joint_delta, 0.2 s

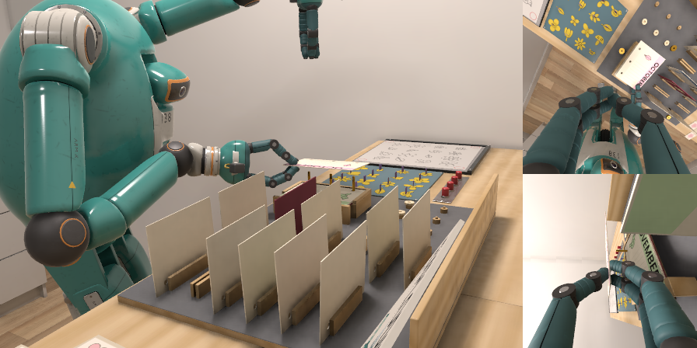R joints 6 32 -47 134 127 60 60, 406 -130 114, 99 7 -12, -11 -14 -98, 0, tips 0 -8 144, 12 6 146, -12 5 146. L joints 113 31 -66 74 -77 104 -21, 468 -18 336, 0 0 -100, -1 -100 0, 0, tips 0 5 145, 12 -3 146, -12 -3 146. Torso joints 479. Base. Camera 312 -1148 375, 3 96 -26, 100 -4 -5

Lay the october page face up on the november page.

R479500489499468491516500t500511494i500492496m500491496 L501500501501500500501500t500499499i500501500m500501500 B500500500
